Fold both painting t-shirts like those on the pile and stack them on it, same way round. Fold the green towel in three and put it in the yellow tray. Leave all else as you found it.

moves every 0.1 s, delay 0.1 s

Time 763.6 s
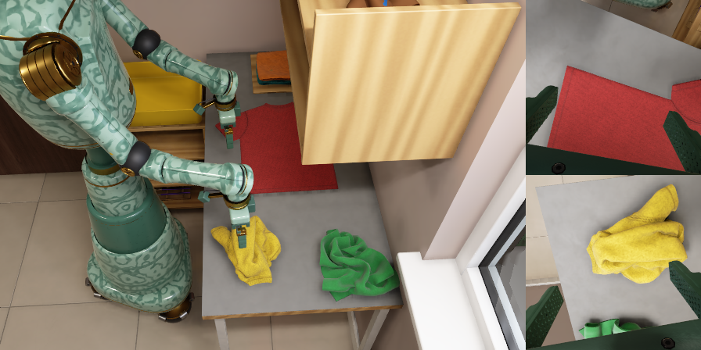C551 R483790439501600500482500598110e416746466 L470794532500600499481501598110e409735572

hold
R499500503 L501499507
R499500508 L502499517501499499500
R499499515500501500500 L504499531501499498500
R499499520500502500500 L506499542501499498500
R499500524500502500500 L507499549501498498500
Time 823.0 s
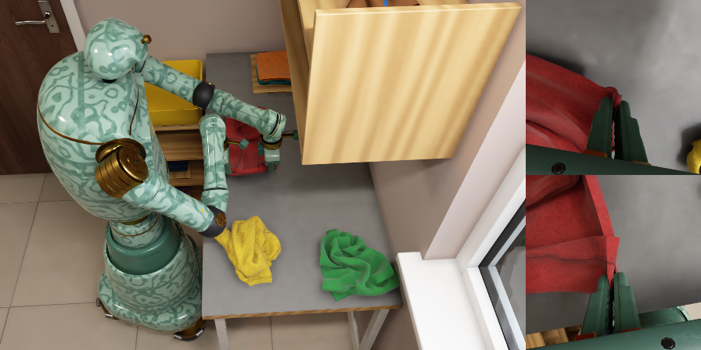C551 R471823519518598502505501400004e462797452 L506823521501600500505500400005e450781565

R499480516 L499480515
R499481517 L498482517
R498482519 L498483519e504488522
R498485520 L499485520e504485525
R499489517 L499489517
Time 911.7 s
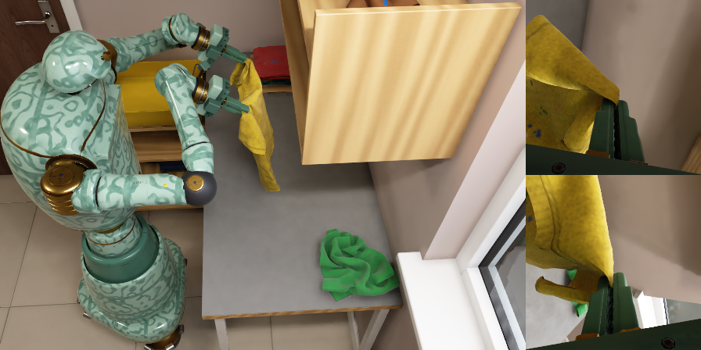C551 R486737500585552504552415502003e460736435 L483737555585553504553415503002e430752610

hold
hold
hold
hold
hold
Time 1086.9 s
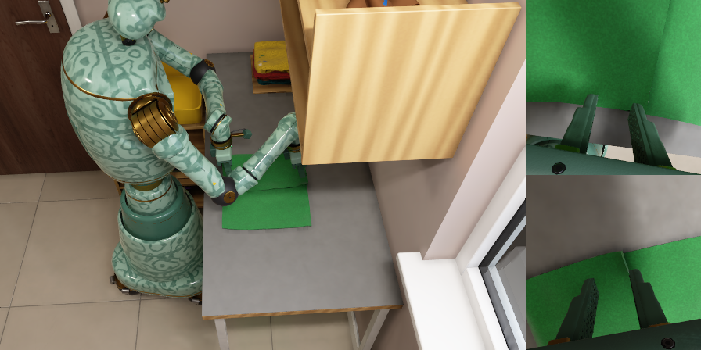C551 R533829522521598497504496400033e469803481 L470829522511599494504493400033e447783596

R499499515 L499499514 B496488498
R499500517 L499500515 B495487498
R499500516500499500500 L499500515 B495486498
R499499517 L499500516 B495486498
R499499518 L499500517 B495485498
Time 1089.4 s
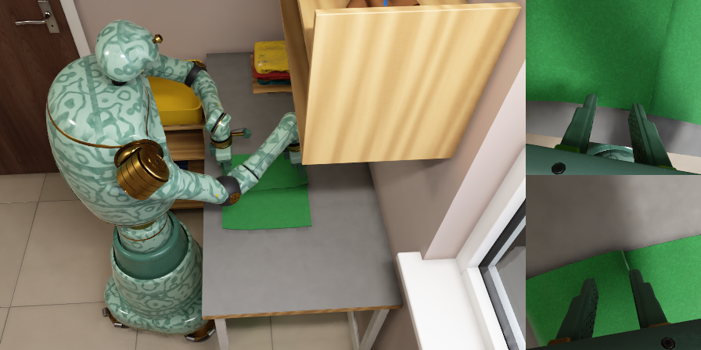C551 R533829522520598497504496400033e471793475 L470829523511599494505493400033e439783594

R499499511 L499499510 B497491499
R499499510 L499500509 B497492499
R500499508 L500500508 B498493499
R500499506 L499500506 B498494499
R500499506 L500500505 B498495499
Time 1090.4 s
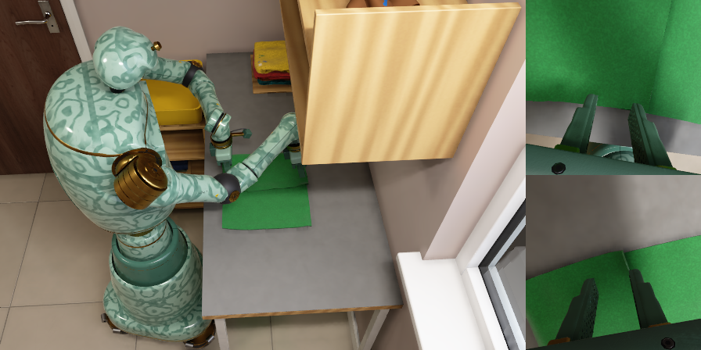C551 R533829522520598497504497400033e471790474 L470829523511599494504493400033e436782593

hold
hold
R500501500501500500503 L500501496501500500503
R500503499502500500500 L499503492502500500500
R500506498503500500500 L499506487504500500500
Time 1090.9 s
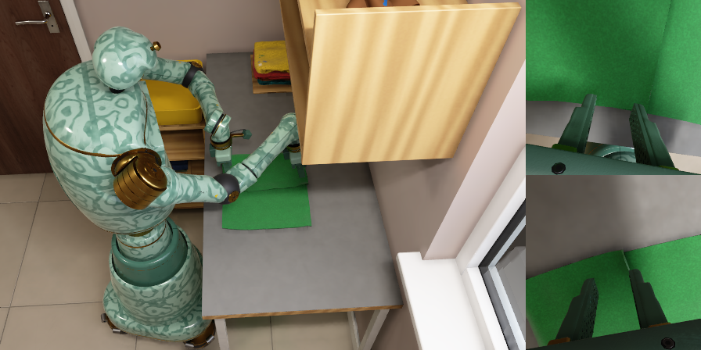C551 R533830522520598499504498400033e470790474 L470829522511599495504494400036e437782592

R501507498503499500500 L500508484505500500500
R501508498503499500500 L500508483505499500500
R501508498504500500500 L499508483505499500500
R501506498503500499500 L499506486504500500500
R500504498502500500500 L499504490503500500500
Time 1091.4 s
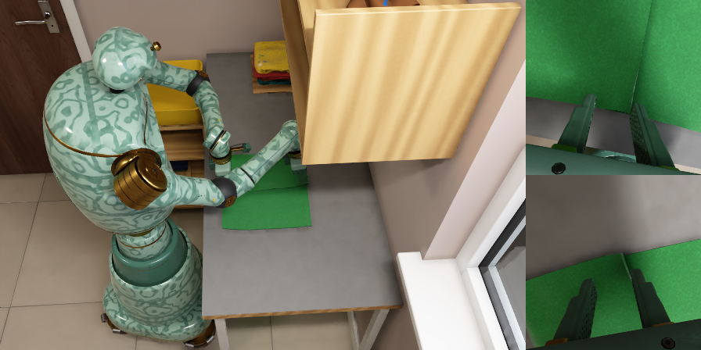C551 R534834521520598505504504400036e468793472 L469834514510599504505503400036e442783582

R500503499501500500500 L499502495
R500501500
L500500500
hold
hold
R499502500 L499503500
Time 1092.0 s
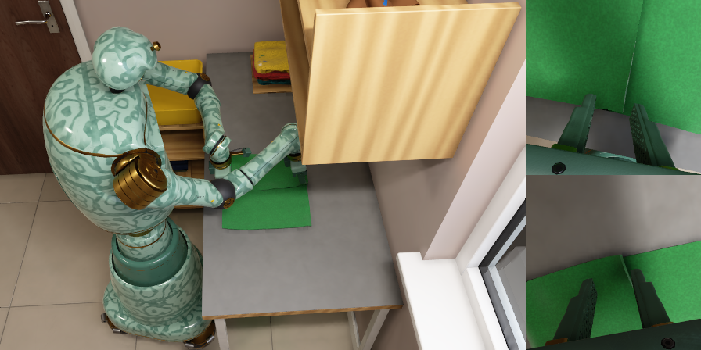C551 R534835521520598506505505400036e467794472 L469835512510599506505505400036e444783578

R499505501 L499506501
R499510501 L499510501
R500512500 L500512501
R500513500 L500514500
R499513500 L499513500
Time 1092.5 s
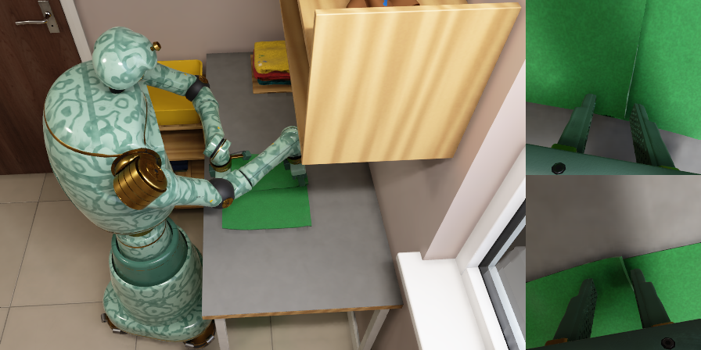C551 R534840521521598506505505400036e466794473 L469840512510599506505505400036e442786578

R499510500 L499510500
R500507500 L500508500
L500504500
hold
hold
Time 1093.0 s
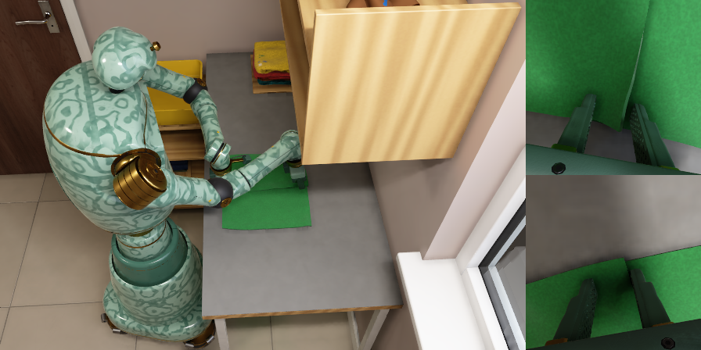C551 R534843521520598506505505400036e465794473 L469844512510599506505505400036e440788578

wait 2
R500501500500499500497 L500500500500500500497
hold
L500500500500500500497
R499501499500500500497
L500500500500500500497
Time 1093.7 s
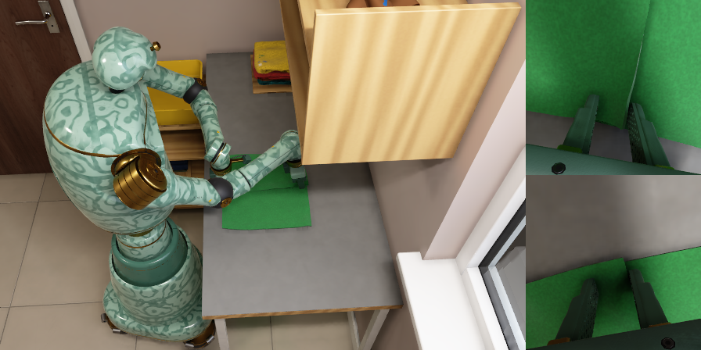C551 R534843521520598506505505400031e465794473 L469844512510599506505505400031e440788578

R500501499500500500497
L500500499500500500497
R500501499500500500497
L500500500500500500497
R500501499500501500497
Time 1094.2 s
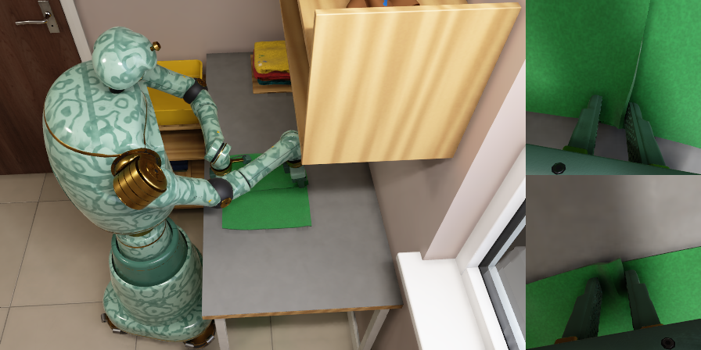C551 R534844521520598506506505400026e465794473 L469844512510599506505506400022e440788578

L500500500500500500497
R500501500500500500497
L500501499500500500497
R499501499500500500497
L499500500499500500497
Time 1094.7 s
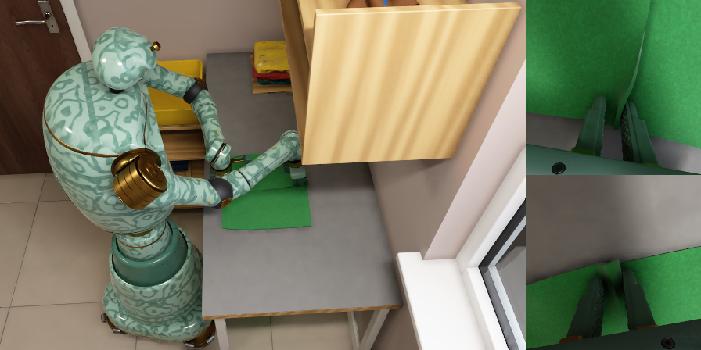C551 R534844521520598507505506400018e465794473 L469844512510599506505506400017e440788578

R500501499499500500497
L500500499500500500497
R500501499500500500497
L500501500500500500497
R500501499500500500497
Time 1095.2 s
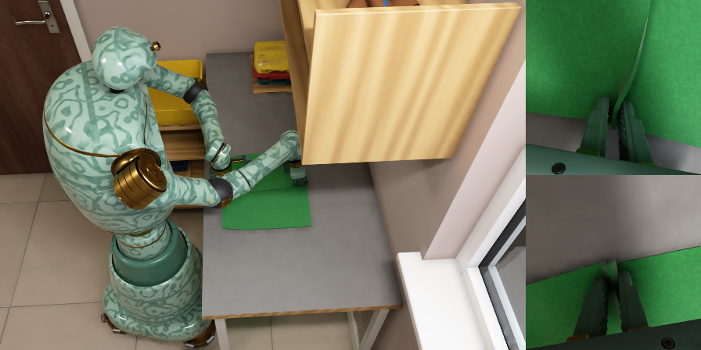C551 R534844521520598507505506400013e465794473 L469844512510599506505505400009e440788578

L500500500500500500497
R500501499499500500497
hold
hold
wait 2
R499496501 L499497502500500500490e498502502
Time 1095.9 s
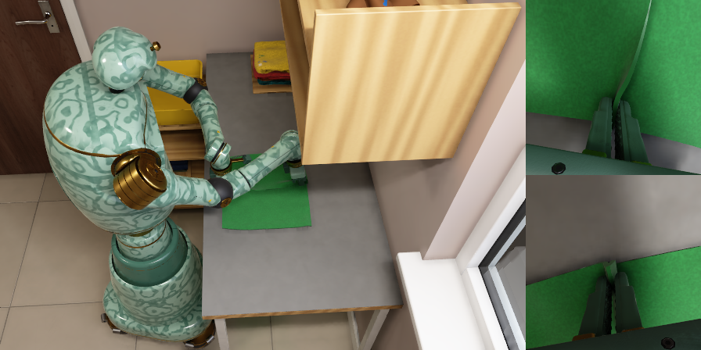C551 R534844521520598506505505400006e465794473 L469844512510599506505505400006e441788578

R499492503 L499492504
R499486506 L499486506
R499482508 L499482509
R499481510 L499481512
R499482512e506491504 L499482515
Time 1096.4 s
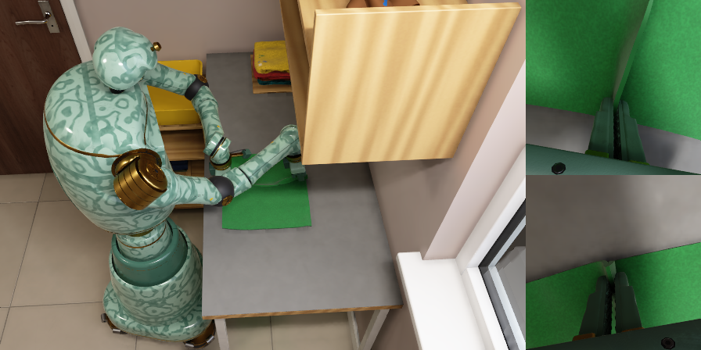C551 R533838523520598506505505400006e466793475 L469838515510599506505505400003e441786581

R498484512 L499485516
R499485512 L499486517
R498487513 L498487518
R498489512 L498489518
R499498506 L498498511
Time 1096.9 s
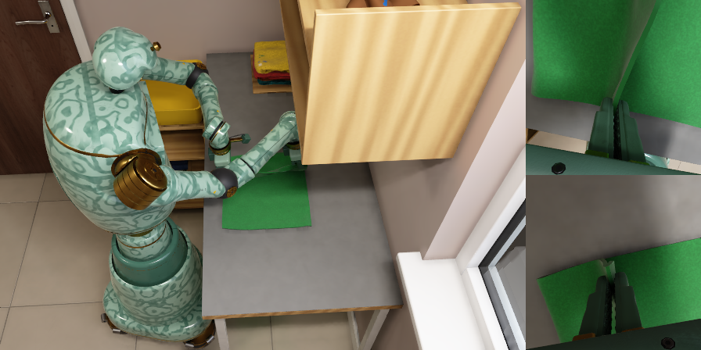C551 R533830530520598506505505400006e469788478 L469830524511599506505505400003e441780590

R500507499 L499508504
R500515494 L500516498
R500519492 L500519495
R500520491 L500520493e492516491
R500520490 L500519492
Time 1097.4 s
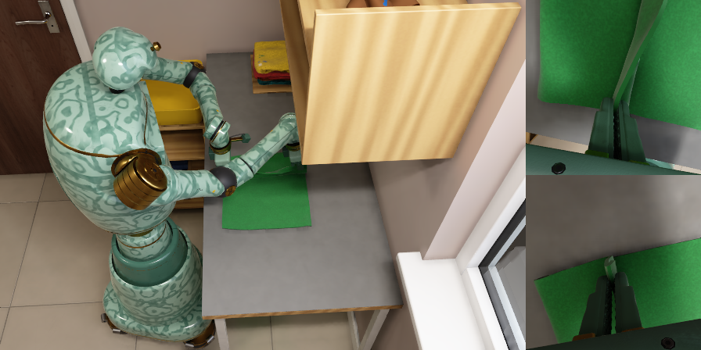C551 R533835530520598506505505400006e468789479 L468835526510599506505506400003e438782591

R500516492 L500516493
R500511494 L499511494
R500505497 L499506497
hold
hold
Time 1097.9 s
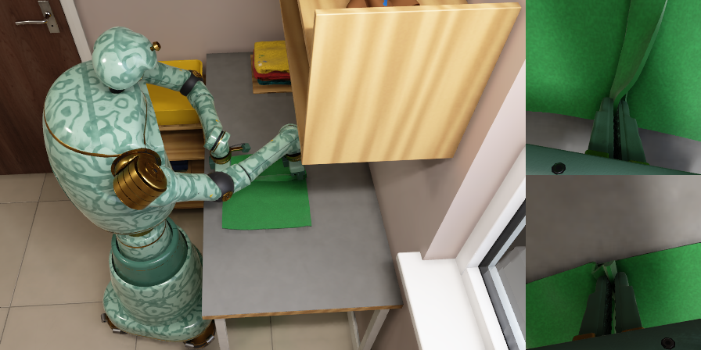C551 R533842526520598506505505400006e466791477 L469842523511599506505505400003e436787587

R499495504501500499500 L499495505
R499488509503500499500 L498488509
R498480515504500499500 L498481515501500500500
R497474518505500499500e502495505 L497475519502500500500
R497471520506500499500e503494505 L497472520502500501500
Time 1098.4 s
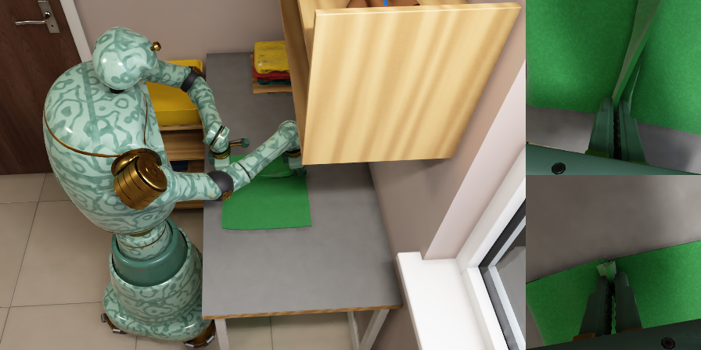C551 R533837530521597509505508400006e465791478 L468837526511599506505506400003e436784591

R497473521506501499500 L497473521502499501500
R497473522506500499500 L497472522503499501500
R497472522506500499500 L497472522503500501500
R497472521507500500500e507490504 L497472521503500501500
R496473520507500501500e509490502 L496472521504500501500
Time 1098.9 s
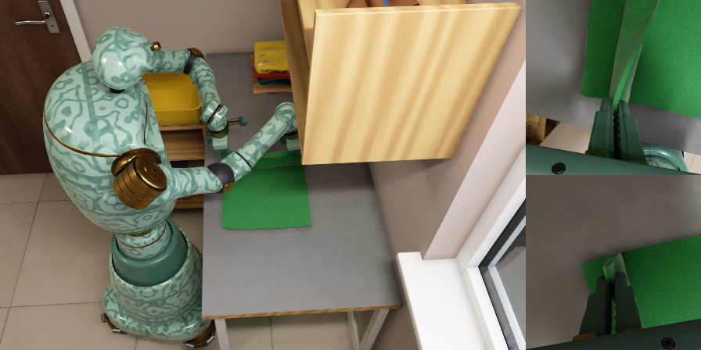C551 R531822541523595520505519402006e466787482 L467823538510599510505509401003e437772601

R496474520507500501500e505490506 L496473521504500501500
R496475524508500500500e501489511 L496475524504500500500
R495485528508500500500 L495485528505500500500
R495498528508500500500e496493510 L495498529505500501500
R496513523507500501500e497499504 L496513524504500501500
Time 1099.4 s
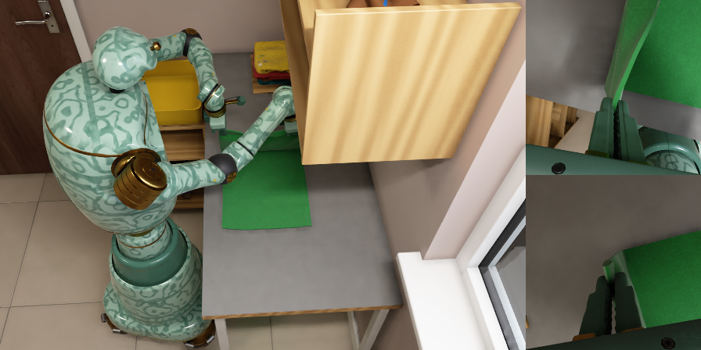C551 R529810554523592532505532405006e468781487 L465810550510598517505516401003e435760610

R498523514505500500500e498503500 L498523515
R500527498500500500500e499507494 L500526498500500500500
R502525482495500499500 L502524483498500500500
R504523473493500499500 L504522473497500499500
R505520471493500499500 L504520471497500499500e507523480
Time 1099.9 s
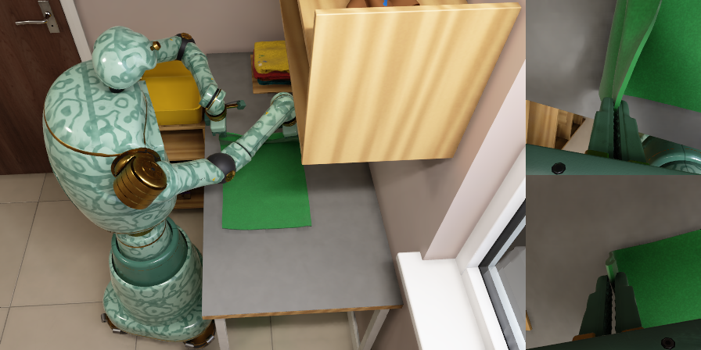C551 R529821557522591535505535406006e467782486 L464821554509598518505518402003e430768610

R504520472493500500500 L503519471496500499500
R504521471493500500500 L503520471496500499500
R504521472493500500500 L503521472496500499500
R503521472492500500500 L504521472496500500500
R504521471492500499500 L504520472496500500500
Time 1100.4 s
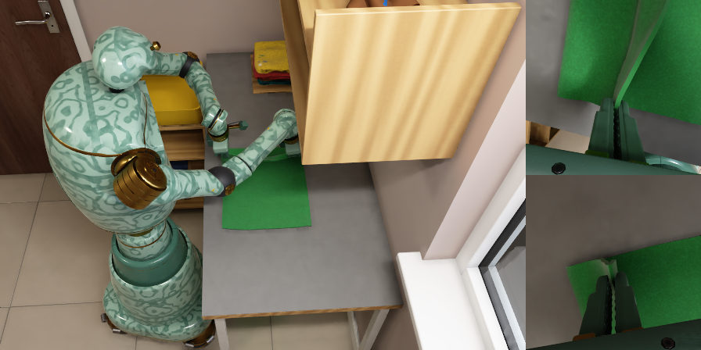C551 R531832542523594523505523403006e467789479 L466832539510599512505512401003e433779599

R504519473493500499500 L504519473496500499500
R503516478494500500500 L503516477497500499500
R502511484495500500500 L502511483498500499500
R501506491 L501505491498500499500
hold
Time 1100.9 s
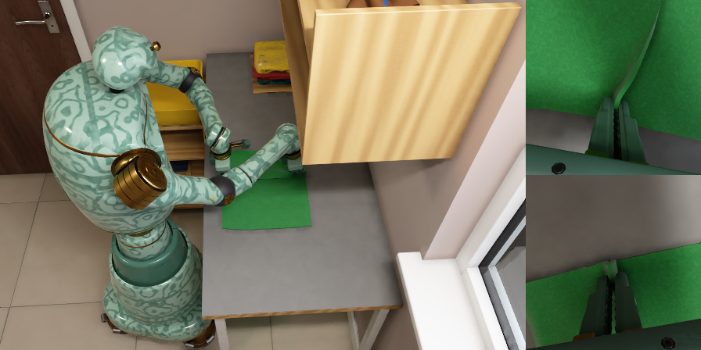C551 R533841529523596512505511401006e467793474 L468841526510599507505506400003e435786589

R499499500 L499500500
hold
hold
hold
R500499497498500502527 L500499497501500500530
R500497494496500503500 L500497494502500500500
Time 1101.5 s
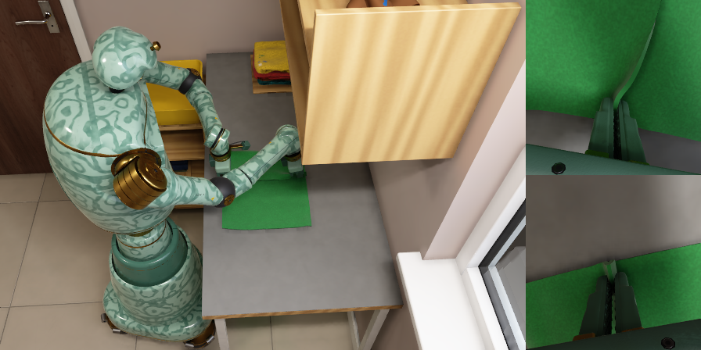C551 R533842529523597511505510401006e467793473 L468842526510599506505505400003e434787589

R501495490 L501495490
R501494487 L501494487
R500493486 L501493486
R500492487 L501492487e507500489
R501491488 L500490488
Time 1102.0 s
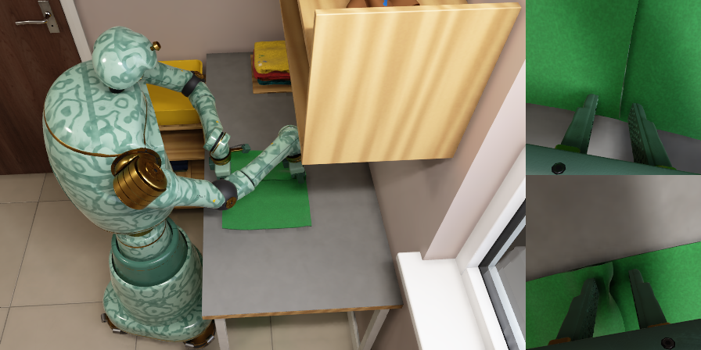C551 R533839524521597508505507400033e469793470 L469840520510599508505507400033e438786584

R501489489 L500489489
R501488490 L500488490
R500488492e500502498 L500488491
R500489494e499501500 L500489494
R500492496e501500499 L500492496
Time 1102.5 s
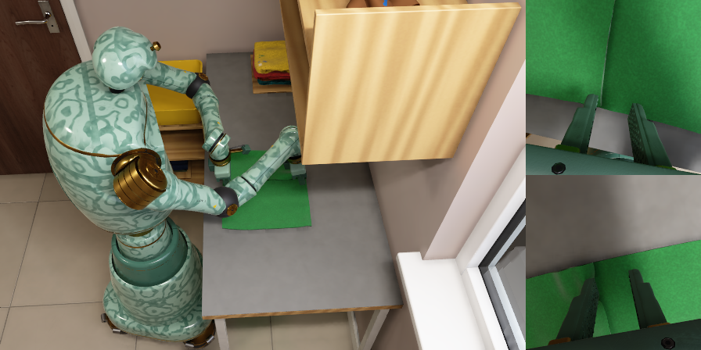C551 R533834518521597508505507400033e469795466 L469834515510599508505507400033e443784580

R500495498 L500495498
hold
hold
hold
R500498493500500501507 L500498493500500500507
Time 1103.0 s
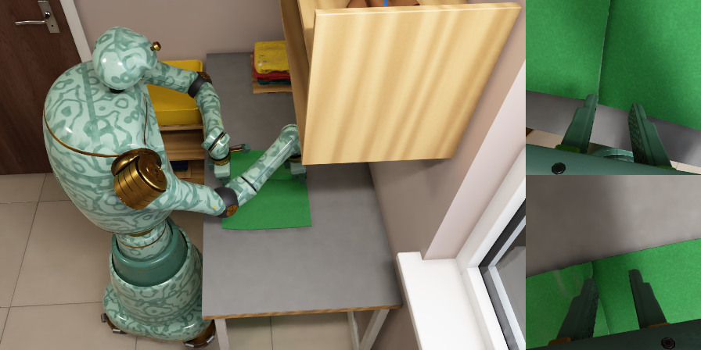C551 R533832517521597508505507400033e469795466 L469832514510599508505507400033e444783579

R500497485 L501497484
R501496475500500500500 L502496474
R501497468 L502496468
R501498466 L502497466
R501499466 L502498466e506501467
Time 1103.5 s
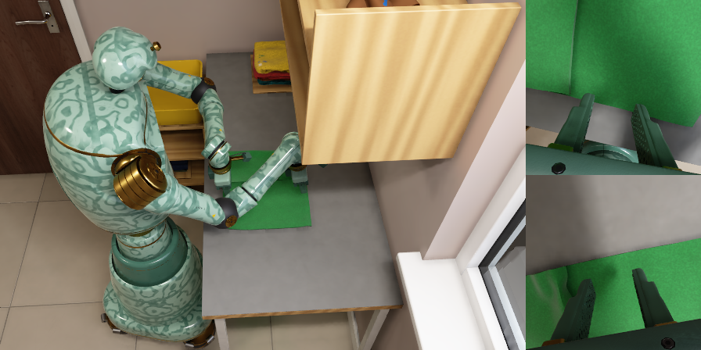C551 R534830505521598508505507400040e470798458 L470830502510599508505507400040e449781570

R501500466e495509480 L502500467e503503468
R501502465 L502502467
R501507467 L502506469
R501510468 L502509470
R500510475 L501510477
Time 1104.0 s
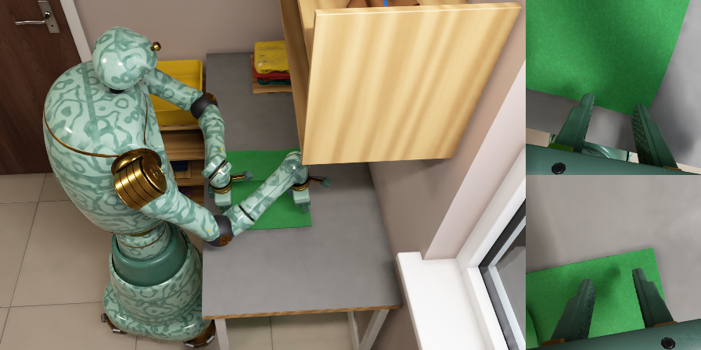C551 R534832487521598508505507400040e467803446 L471832484510599508505508400040e451782552

R500508482 L500508485
R501504491e495503499 L500504493
L500501497
hold
hold
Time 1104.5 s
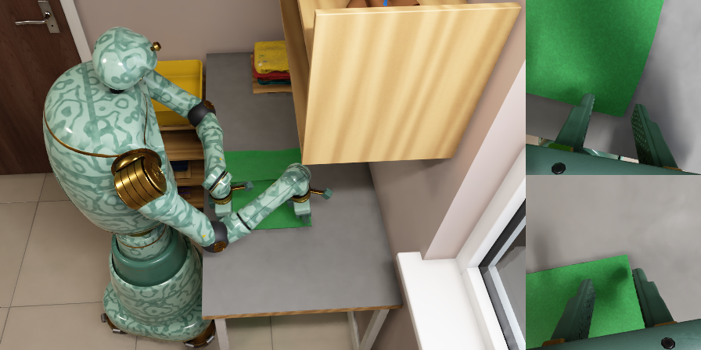C551 R535835480521598508505507400040e464805442 L471835478510599508505507400040e449783545

R499503500 L499503500
R500507499 L498507499
R500511499 L498511498
R500514499 L498513497
R500515499 L498515498
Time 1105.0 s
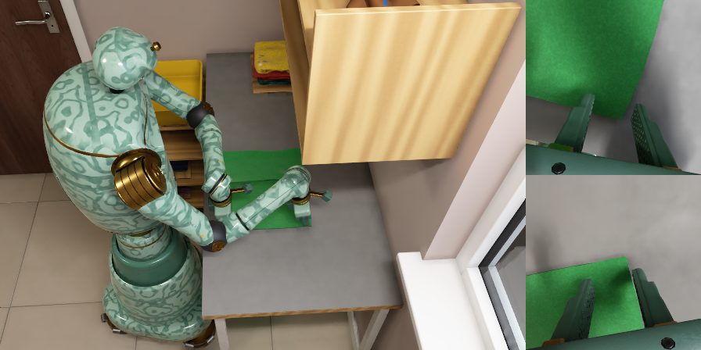C551 R535838480520598508505507400040e463806443 L471839478510599508505507400040e448784544

R499514500 L499515499
R499512500 L500513500
R500508500 L500509500
R500504500
L500501500
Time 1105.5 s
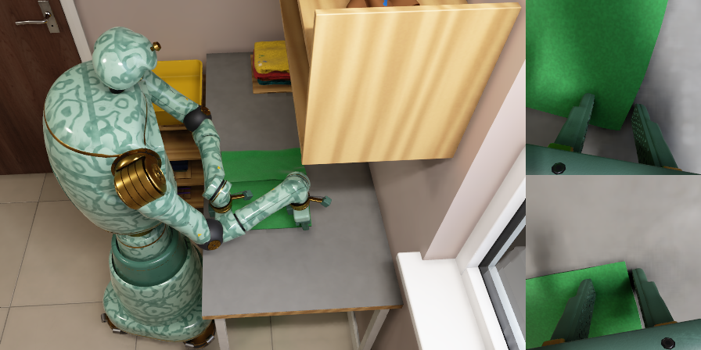C551 R535844480521598508505507400040e460807445 L471845477510599508505507400040e446787543

hold
hold
R500502500500500500497 L500501500500500500497
hold
R499502499500500500497 L500501500500500500497
L500501500
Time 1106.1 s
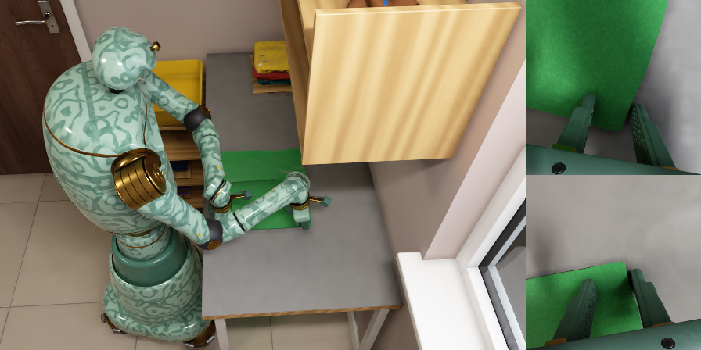C551 R535844480521597508505507400035e460807446 L471845477510599507505507400035e446787543

R500502499500500501497 L500501500500500500497
hold
R500502499499500500497 L500501500500500500497
hold
R500502499500500500497 L500501500500500500497
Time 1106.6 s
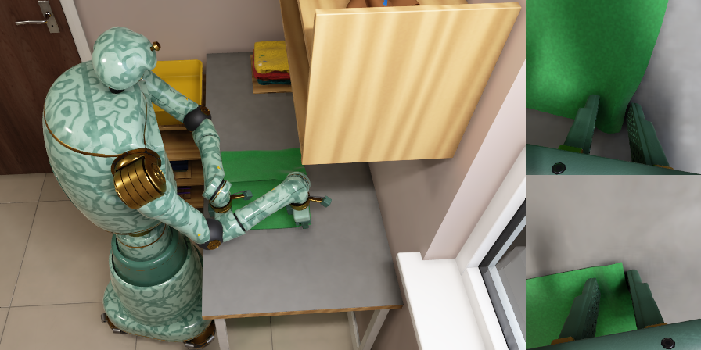C551 R535844480521598508505507400030e460807446 L471845478510599507505507400030e446787543

hold
R500502499499500500497 L500501499500500500497
hold
R500502498499500500497 L500501499499500500497
hold
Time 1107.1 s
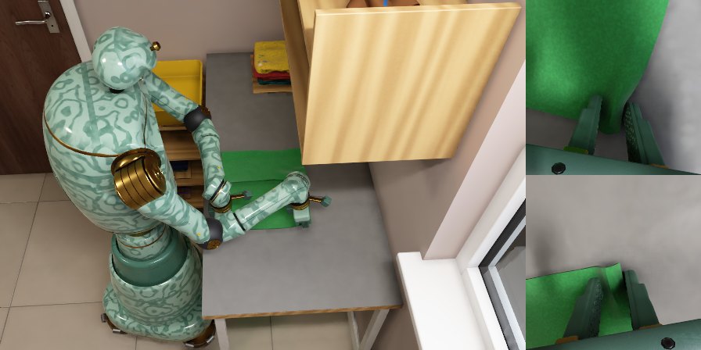C551 R535844481520598508505507400023e460807446 L471845478510599508505508400023e446787543

R500502498500500500497 L500501499500500500497
hold
R500502498499500500497 L500501498499500500497
hold
R500502497499500500497 L500501498499500500497
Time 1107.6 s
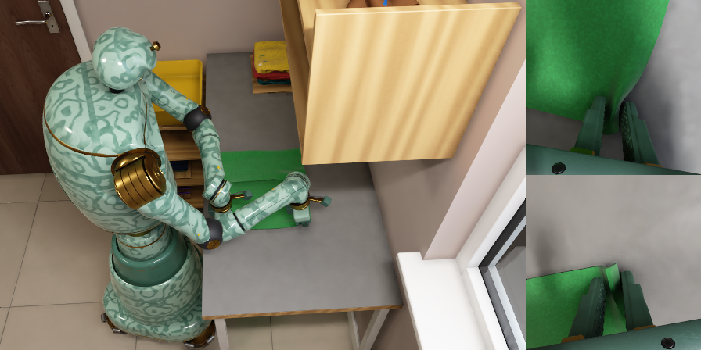C551 R535844481521597508505508400018e460807446 L471845478510599508505507400018e446787543

hold
R500502497499500500497 L500501498500500500497
hold
R500502498499500500497 L500501498499499500497
hold
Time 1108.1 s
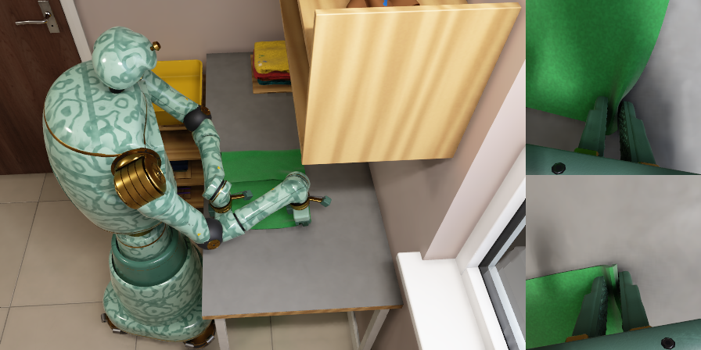C551 R535844481521597508505508400012e459807446 L471845478510599508505508400012e446787543

R500503498499500500497 L499501498499500500497
hold
R500502497499500500497 L500502498499500500497
hold
hold
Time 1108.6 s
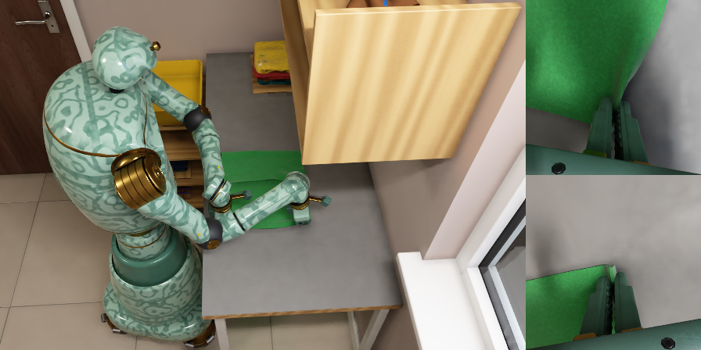C551 R535844481521597508505507400005e459807446 L470845478510599508505507400005e446787543

hold
hold
R500503498500500500490 L500501499500500500490
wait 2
R500496502 L500495502
R499489506 L499487507
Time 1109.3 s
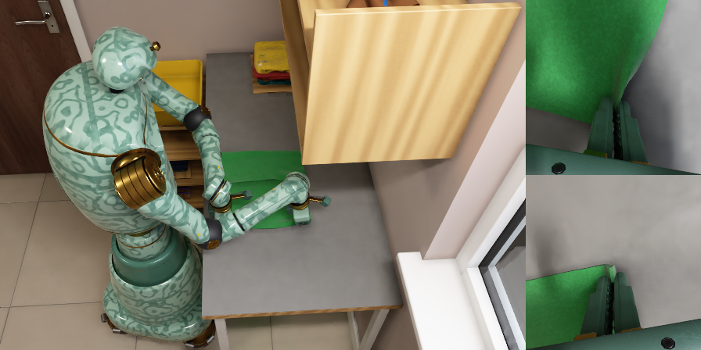C551 R535844481521597509505508400004e459807446 L470845478510599508505508400004e446787543

R499479514499499499500 L499478514
R499472520500500498500 L498472520
R498470523500500498500 L499470523e508489523
R498470524 L499471523
R498472523501500499500e516489507 L498472523
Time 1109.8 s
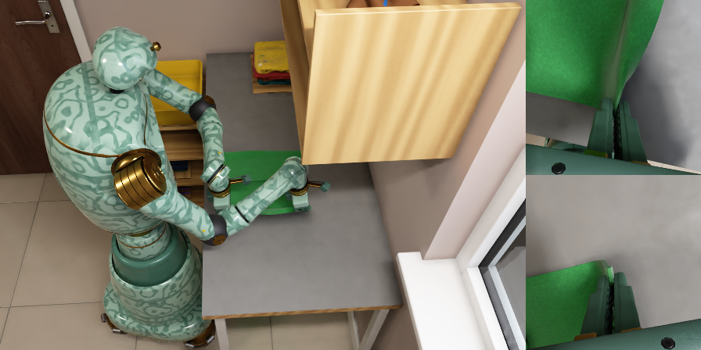C551 R534833488523597508505507400004e463804448 L470833486511599507505507400004e449783553

R498472524502500500500 L498471524
R498472525502500500500 L498472525
R498473526502500500500 L498474526
R498478528502500500500 L498477529
R497483531503499500500 L498481532501499501500
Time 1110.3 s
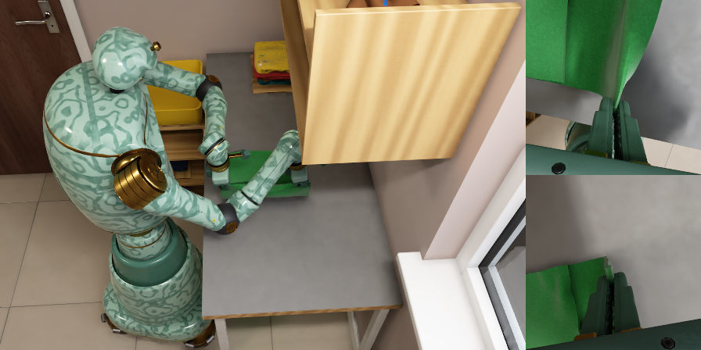C551 R534818502524597510505509400004e472798454 L469819499511599507504507400004e454773566

R497487534505500500500 L497487535502499501500e497487530
R497492535507500500500 L497493536503500501500e493493530
R497501534506500500500 L497501535e488500529
R497509532505500500500 L497509534502500500500e483507528
R497517530505500500500 L497518531502500500500e479516524
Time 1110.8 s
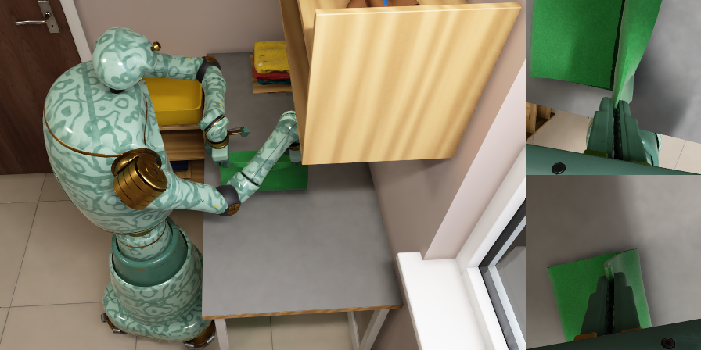C551 R533813520523596518505517402004e471793467 L468813517510599510505509401004e452768583

R497524527504500500500 L497524528502500500500
R497527525504500499500 L498527526
R497526524504500499500e488498513 L498526526501500500500
R497526526e496496509 L497526527501500500500
R498525526502500499500e501493508 L497525527
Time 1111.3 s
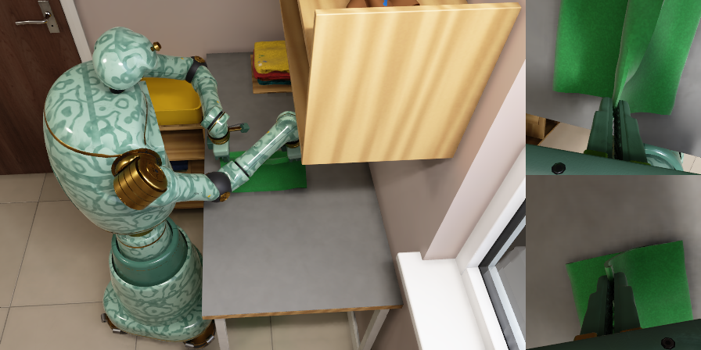C551 R531826535522594524505524403004e464792478 L468826533510599512505511401004e438778594

R498525526503500499500e503492508 L498524527501500500500
R498524525e504489509 L498524527
R498520520503500500500e504490508 L498519521
R498514515e503492507 L498514515501500499500
R499507507 L499507508
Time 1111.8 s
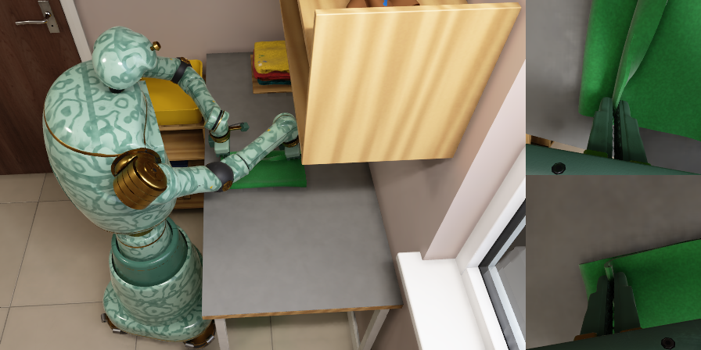C551 R531838548523594527505526404004e466786483 L467838546509599513504512401004e424785602

R500502501
hold
hold
R500500500
hold
R500499502500500500529 L499499501501500500529
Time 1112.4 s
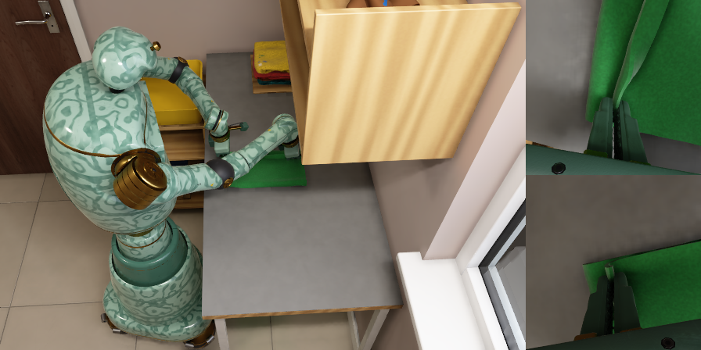C551 R530840550523593528505527404004e466785484 L467840548510599513505513401004e423785603

R500498504 L499499504
R499497508501500500500 L499497508
R499496511503500499500 L499496511
R499494512504500499500 L499494512
R499493511503500499500 L499493512
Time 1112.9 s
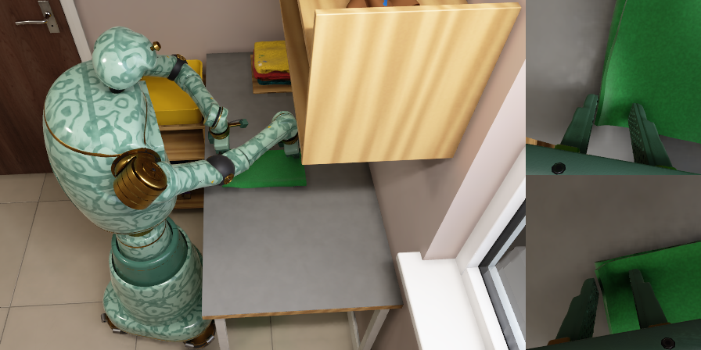C551 R530839554523592530505530405033e466783486 L466839552510598514505514401033e421784605

R499490509502501499500e502498501 L500491510499500500500
R499489506501501499500e503500498 L500489507497500500500
R499487504500500499500e502499499 L500487505496500500500
R498486502499500499500e500499500 L499486503497500500500
R498487501 L500487502498500500500
